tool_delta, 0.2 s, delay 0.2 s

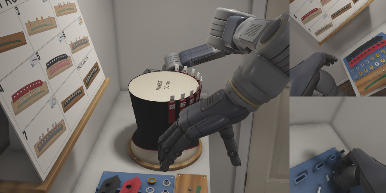R 31 711 1322, -4 100 -6, -33 4 94, 0, tips 15 37 124, 17 54 125, 6 44 70, -10 40 62, -21 39 56. L 80 365 462, 0 100 0, 99 0 -14, 96, tips 15 12 123, 21 -106 124, 4 -106 125, -13 -107 122, -28 -104 102. Base. Camera 728, -2 46 89, 100 5 0

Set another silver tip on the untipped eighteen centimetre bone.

R496481449498500490500t502509497i501491496m500500495r500501495l500501497 L500500500500500500500 B500500500
